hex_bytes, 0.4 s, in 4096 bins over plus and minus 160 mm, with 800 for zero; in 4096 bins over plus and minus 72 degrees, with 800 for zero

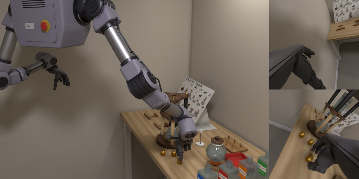R 219 666 1123, 0 100 -1, 6 1 100, 36, tips 15 21 124, 23 72 125, 5 73 125, -11 40 65, -27 38 59. L -470 415 1558, 1 100 0, -47 0 -88, 96, tips 15 12 123, 26 -105 124, 5 -106 125, -16 -106 122, -40 -102 103. Base. Camera 706, 0 27 96, 100 1 0

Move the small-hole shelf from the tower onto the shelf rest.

7409E44207FD7FA8576FF8007B980080884A80080084C8008008008008037FB810800800800800800800000800800800800800800800800800800800800800800800800800800
